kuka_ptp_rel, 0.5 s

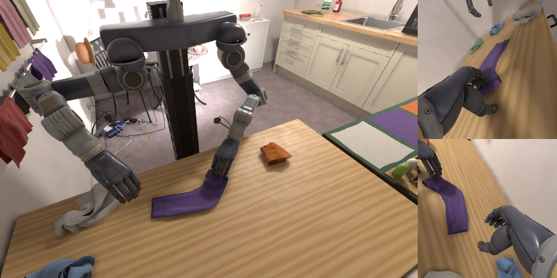R joints 89 86 -84 107 100 -62 -20, 428 -323 958, 0 0 -100, 81 58 0, 50, tips 15 14 124, 21 79 125, 4 80 125, -13 80 122, -28 82 109. L joints 78 33 -115 117 40 -47 -13, 376 13 805, 16 -23 -96, -54 79 -29, 58, tips 15 -10 124, 21 -83 126, 4 -83 126, -13 -84 121, -27 -86 109. Torso joints 530. Base. Camera 840 -225 1449, -68 29 -67, 41 91 -3

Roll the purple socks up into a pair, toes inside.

R: GRIP(50.5)
L: PTP_REL {A1 -6.55, A2 -3.62, A3 5.90, A4 -2.49, A5 -2.23, A6 -2.64, A7 0.40}
L: GRIP(56.3)
L: SET_thumb({thumb_x -0.1, thumb_y -1.3, thumb_z 0.0})
L: SET_index({index_x 0.0, index_y 1.2, index_z 0.0})
L: SET_middle({middle_x 0.0, middle_y 1.3, middle_z 0.0})
L: SET_ring({ring_x 0.0, ring_y 1.2, ring_z 0.0})
